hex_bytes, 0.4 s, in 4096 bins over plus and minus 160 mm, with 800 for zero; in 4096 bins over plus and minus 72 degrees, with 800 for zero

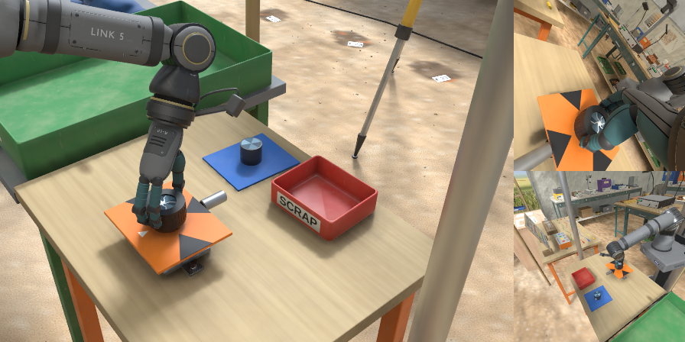R -122 541 614, 0 100 1, -40 1 -91, 49, tips 13 8 105, 17 70 105, 3 69 105. Base. Camera 616, 0 61 79, 100 -1 0

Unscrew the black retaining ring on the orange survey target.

7FF7E27FB80B8012E99547EE78A83F80884481A80082580A800800800
